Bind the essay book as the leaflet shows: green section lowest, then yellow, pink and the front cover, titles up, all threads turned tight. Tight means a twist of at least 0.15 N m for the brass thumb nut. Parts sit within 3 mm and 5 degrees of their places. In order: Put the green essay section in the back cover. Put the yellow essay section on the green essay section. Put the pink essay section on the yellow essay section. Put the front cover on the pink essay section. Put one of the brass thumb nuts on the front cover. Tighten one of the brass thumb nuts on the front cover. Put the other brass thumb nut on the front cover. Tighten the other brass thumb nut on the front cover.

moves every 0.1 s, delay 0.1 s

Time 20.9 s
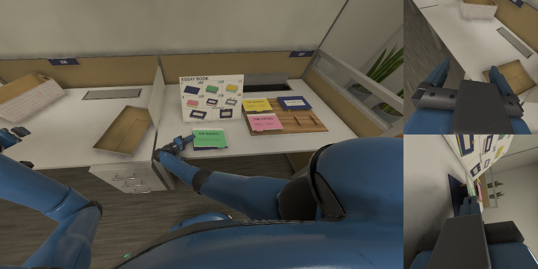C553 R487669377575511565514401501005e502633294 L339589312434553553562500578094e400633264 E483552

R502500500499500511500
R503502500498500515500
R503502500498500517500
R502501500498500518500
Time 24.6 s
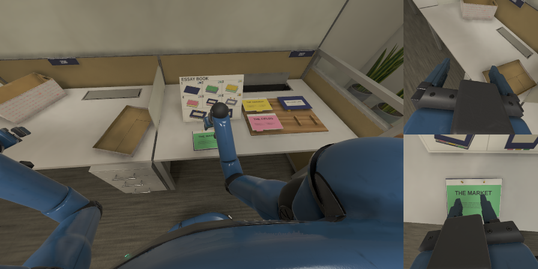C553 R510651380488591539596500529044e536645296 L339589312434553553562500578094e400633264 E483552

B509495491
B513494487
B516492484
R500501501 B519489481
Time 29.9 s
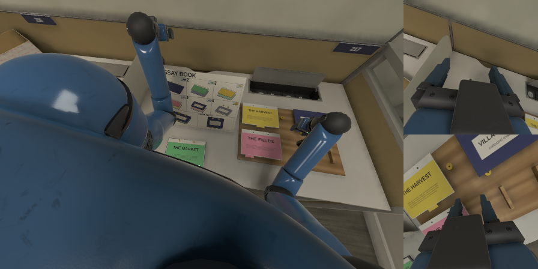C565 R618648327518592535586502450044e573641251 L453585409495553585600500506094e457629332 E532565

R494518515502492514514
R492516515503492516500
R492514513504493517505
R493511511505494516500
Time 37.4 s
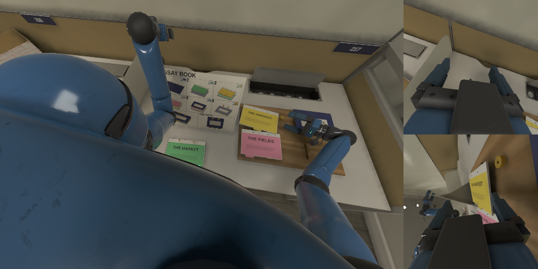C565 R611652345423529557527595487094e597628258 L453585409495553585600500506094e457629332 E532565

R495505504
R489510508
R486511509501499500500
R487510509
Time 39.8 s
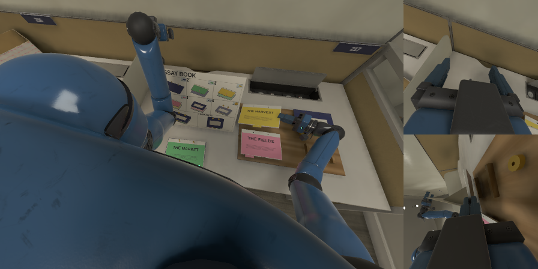C565 R602653351423529557527595487005e592629260 L453585409495553585600500506094e457629332 E532565

hold
hold
hold
R502486495
R504474488501500501500
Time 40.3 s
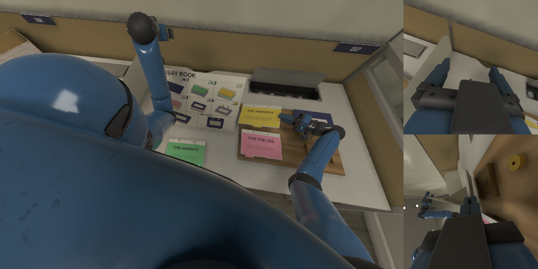C565 R602653351423529557527595487005e592629260 L453585409495553585600500506094e457629332 E532565

R503471473501501503500
R499475459502502504500
R494479452502501504500
R489483451502500504500
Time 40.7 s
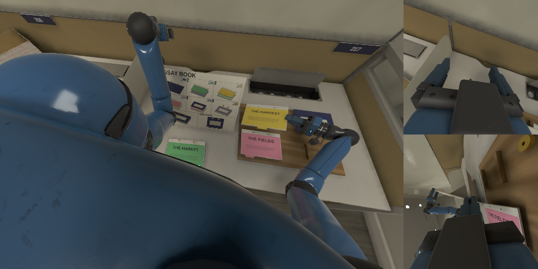C565 R603642340424527559524596488005e589635251 L453585408495553585600500506094e457629332 E532565

R481486453
R473489455501499502500
R464492460501496502500
R458495466502494503500
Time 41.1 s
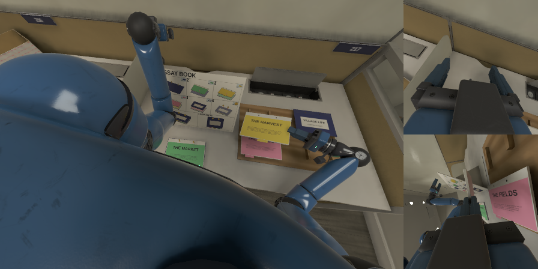C565 R596635319423524560522597489005e579643238 L453585409495553585600500506094e457629332 E532565

R453498473502493503500
R449501477501492502500
R447503482501492502500
R447505487501492503500
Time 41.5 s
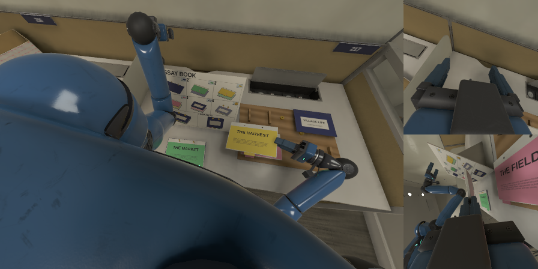C565 R576634306418521553520598493005e565648228 L453585409495553585600500506094e457629332 E532565

R446505492502492504500
R446505495502493504500
R446506498501495504500
R446507501501496504500
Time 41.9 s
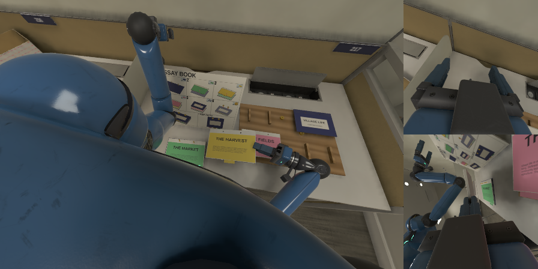C565 R552637302411517543517599497005e553650219 L453585409495553585600500506094e457629332 E532565

R447508502501497504500
R447510502501499504500
R448513500
R449516498500500502500
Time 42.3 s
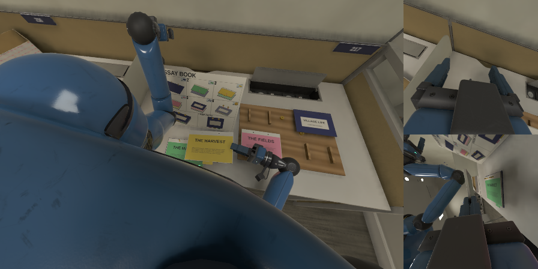C565 R528640302409512540512599498005e548649208 L453585409495553585600500506094e457629332 E532565

R450517494500500501500
R452520489500500499500
R460525487
R470530487501500499500
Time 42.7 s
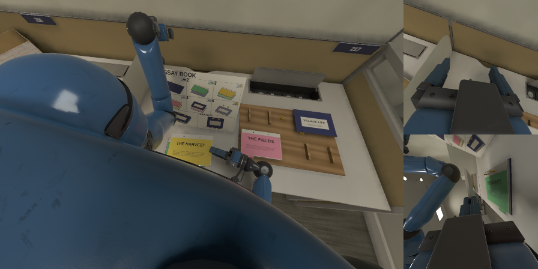C565 R506648300409512541512599498005e550647197 L453585409495553585600500506094e457629332 E532565

R483528491
R494523496500500499500
R499515500
R500506500
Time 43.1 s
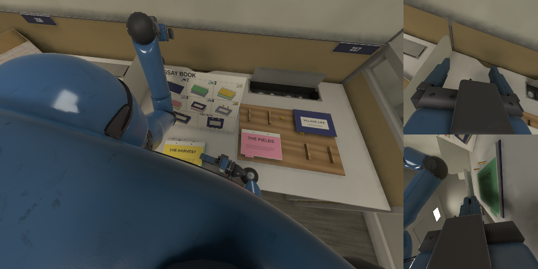C565 R498659296410513541514599499005e553646192 L453585409495553585600500506094e457629332 E532565

R500502500
R500500500500500501500
hold
hold
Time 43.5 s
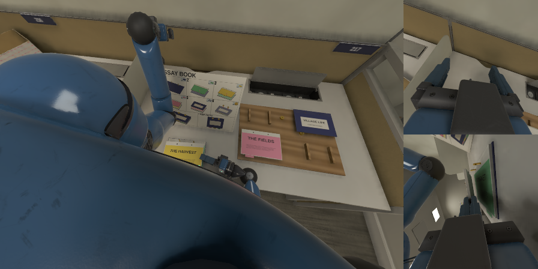C565 R498661296410513541514599499005e553646193 L453585409495553585600500506094e457629332 E532565

R502500507500500501500
R504500514500500502500
R504500516
R504499514500499501500
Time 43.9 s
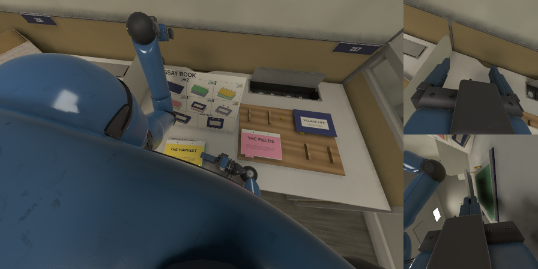C565 R499661299410512541513599499005e553647196 L453585409495553585600500506094e457629332 E532565

R503500509
R501500504
R500501501
R500501500
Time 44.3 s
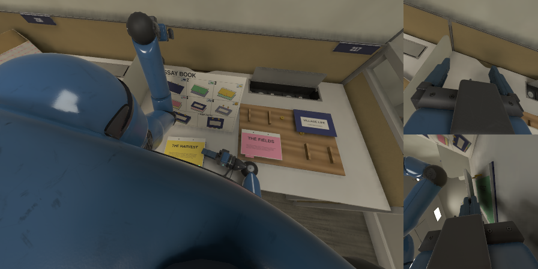C565 R500661303409512540512599499005e552648200 L453585408495553585600500506094e457629332 E532565

R500502500
R500503500
R500505500
R500506499
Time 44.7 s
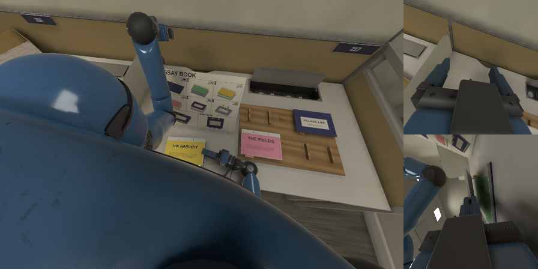C565 R500663304409512540512599499005e552648201 L453585409495553585600500506094e457629332 E532565

R500505499
R500504500
hold
hold
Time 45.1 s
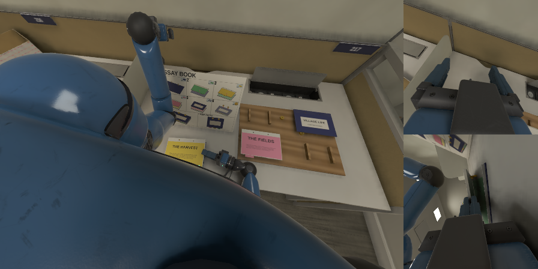C565 R500665304409512540512599499005e552648201 L453585409495553585600500506094e457629332 E532565

hold
R500499499500500500529
R500500499500500499500
R499501499499500494500
R498501500498500488500
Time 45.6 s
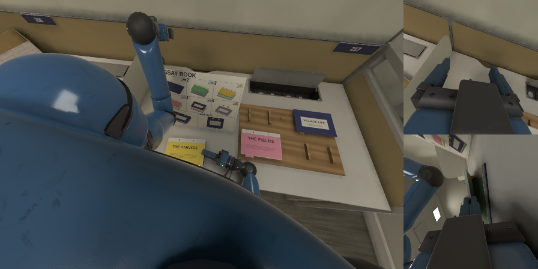C565 R500665304409513540513599499005e552648201 L453585409495553585600500506094e457629332 E532565

R497501500498500484500
R498500500498500483500
R499500500498500482500
R500501500498500482500
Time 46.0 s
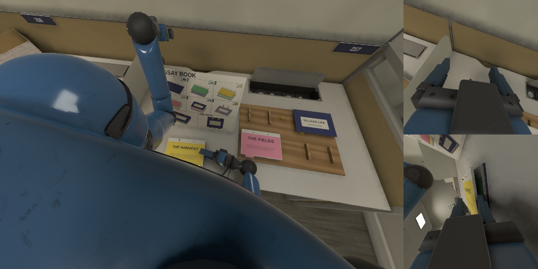C565 R499666303414533539535594496034e553648201 L453585409495553585600500506094e457629332 E532565

R502501500498500483500
R505501500498500485500
R507500499499500489500
R509500499499500494500
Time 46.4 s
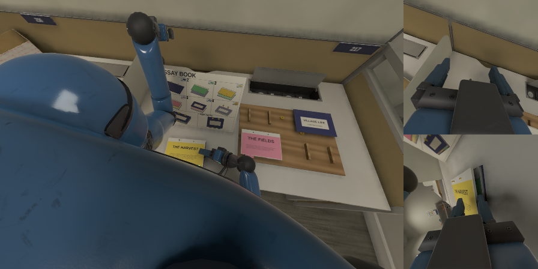C565 R500666304426555538558582494034e555649203 L453585409495553585600500506094e457629332 E532565

R511500498
R511500498
R506500499
hold
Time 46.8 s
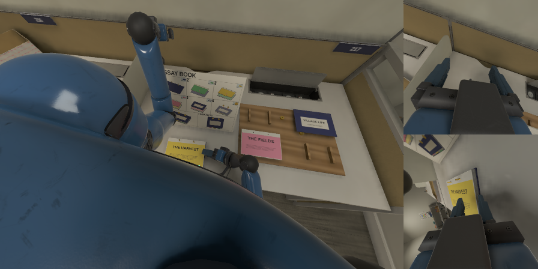C565 R504666303429559538562578493034e554649203 L453585409495553585600500506094e457629332 E532565

R500500500
hold
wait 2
R503487501
R508475502500501500510
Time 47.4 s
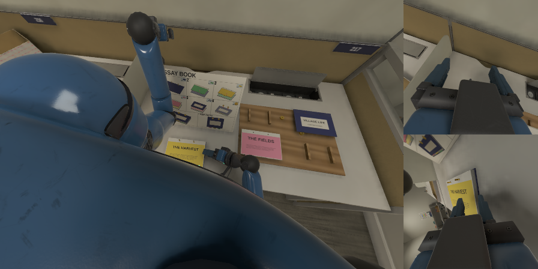C565 R505666303429559538562578493034e554648203 L453585409495553585600500506094e457629332 E532565

R523474504500502501500
R538478504500503503520
R546482504501503505500
R549486503502504505510
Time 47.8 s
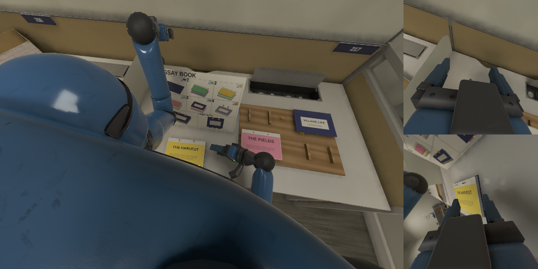C565 R517655305429557541559580491054e552649206 L453585409495553585600500506094e457629332 E532565

R550489502503504505500
R550491502503504505509
R550492503503504505500
R551494503502504505508
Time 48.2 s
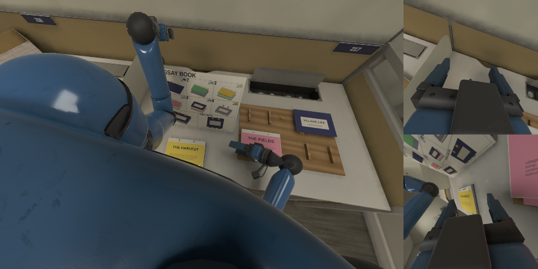C565 R539650306427549547552585491074e549649210 L453585409495553585600500505094e457629332 E532565

R552495502502504505500
R552496501503504505507
R551497500503504504500
R551498499503504504504
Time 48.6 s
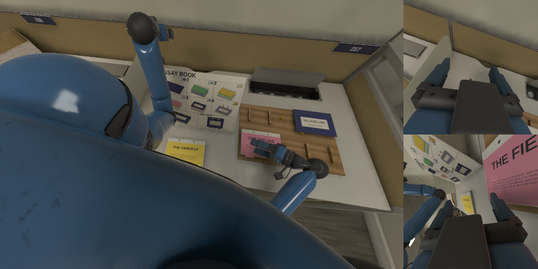C565 R562648307426541553544589492089e553650219 L453585409495553585600500505094e457629332 E532565

R552499498503504505500
R552500497503504505500
R552502497503504504500
R551503498502504504500
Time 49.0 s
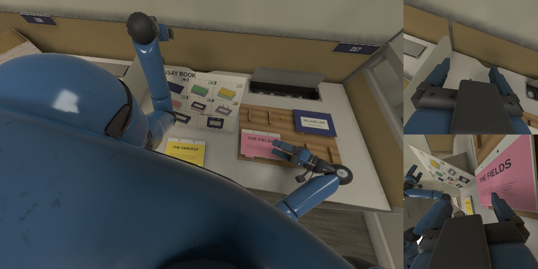C565 R585647306427533559537593494093e563649226 L453585409495553585600500505094e457629332 E532565

R550504499502504504500
R546506500503504504500
R529509503502503503500
R511511507501502502500
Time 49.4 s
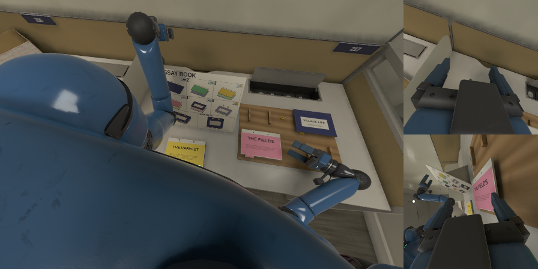C565 R606650305428526565531595496093e577646231 L453585409495553585600500505094e457629332 E532565

R502509506
R500504503500501500500
hold
hold
